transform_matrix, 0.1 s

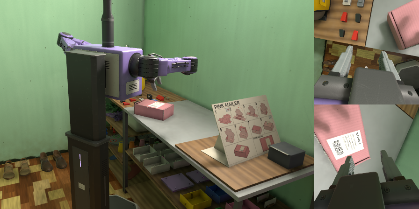R 540 1 217, 49 1 -87, 87 3 49, 60. L 477 241 226, 53 2 -85, -45 -84 -30, 59. Base. Camera -1010 -976 649, 81 51 -30, 54 -84 4
right matrix: -0.035 0.869 0.494 0.540 0.999 0.035 0.010 0.001 -0.009 0.494 -0.870 0.217; gripper: 0.060
left matrix: 0.720 -0.452 0.527 0.477 -0.542 -0.840 0.020 0.241 0.434 -0.301 -0.849 0.226; gripper: 0.059
base: 0.000 0.000 0.000

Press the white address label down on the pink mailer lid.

done
